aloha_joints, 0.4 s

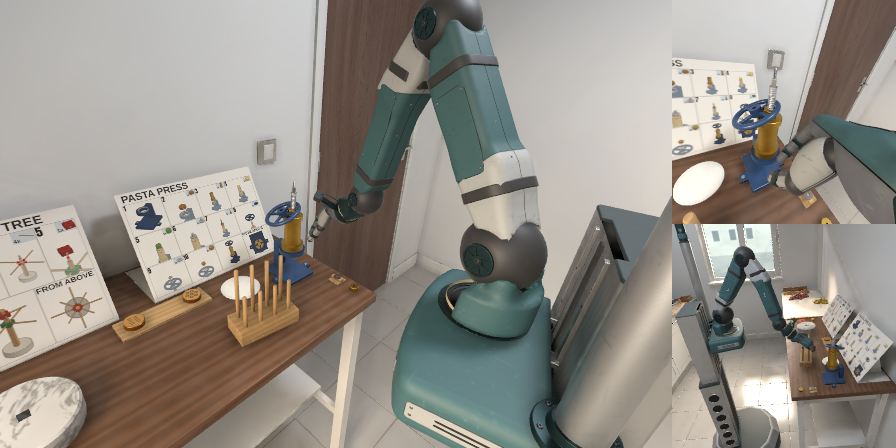R joints 30 27 136 -31 44, 502 -212 1064, 47 21 -86, 45 -89 3, 6, tips 15 32 125, 16 63 126, 7 44 74. Torso joints 792. Base. Camera 78 519 1528, 39 -80 -45, -88 -47 8
[0.516, 0.470, 2.379, -0.546, 0.762, 0.07, 0.015, 0.032, 0.125, 0.016, 0.063, 0.126, 0.007, 0.044, 0.074, 0.792, 0.000, 0.000, 0.000]

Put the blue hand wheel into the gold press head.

[0.429, 0.355, 2.142, -0.067, 0.438, 0.28, 0.015, 0.018, 0.124, 0.015, 0.076, 0.125, 0.007, 0.044, 0.075, 0.791, 0.000, 0.000, 0.000]
